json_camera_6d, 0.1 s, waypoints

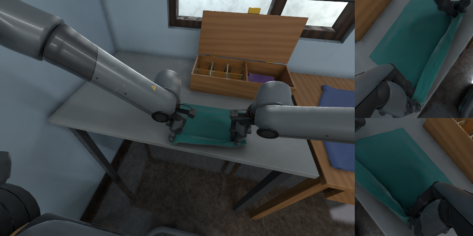R 212 84 561, 0 90 43, -2 -43 90, 0, tips 17 43 121, 24 57 125, 6 54 123, -14 43 56. L -14 71 572, -25 89 38, -45 25 -86, 0, tips 15 -41 124, 24 -51 125, 6 -48 124, -14 -43 56. Base. Head 12 49. Camera 508, 0 -66 -75
{"right": {"position": [0.212, 0.084, 0.561], "rotation": [-1.000, 0.005, -0.020, -0.020, -0.435, 0.900], "gripper": 0.000, "thumb": [0.017, 0.043, 0.121], "index": [0.024, 0.057, 0.125], "middle": [0.006, 0.054, 0.123], "ring": [-0.014, 0.043, 0.056]}, "left": {"position": [-0.014, 0.071, 0.572], "rotation": [0.860, 0.383, -0.337, -0.448, 0.248, -0.859], "gripper": 0.000, "thumb": [0.015, -0.041, 0.124], "index": [0.024, -0.051, 0.125], "middle": [0.006, -0.048, 0.124], "ring": [-0.014, -0.043, 0.056]}, "base": [0.000, 0.000, 0.000], "head": [0.202, 0.851]}

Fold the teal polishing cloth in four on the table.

{"right": {"position": [0.213, 0.083, 0.561], "rotation": [-1.000, 0.005, -0.020, -0.020, -0.435, 0.900], "gripper": 0.000, "thumb": [0.018, 0.043, 0.121], "index": [0.024, 0.055, 0.123], "middle": [0.006, 0.056, 0.122], "ring": [-0.014, 0.041, 0.062]}, "left": {"position": [-0.014, 0.071, 0.571], "rotation": [0.860, 0.383, -0.338, -0.448, 0.248, -0.859], "gripper": 0.000, "thumb": [0.018, -0.049, 0.120], "index": [0.023, -0.049, 0.124], "middle": [0.006, -0.049, 0.123], "ring": [-0.014, -0.041, 0.062]}, "base": [0.000, 0.000, 0.001], "head": [0.203, 0.848]}
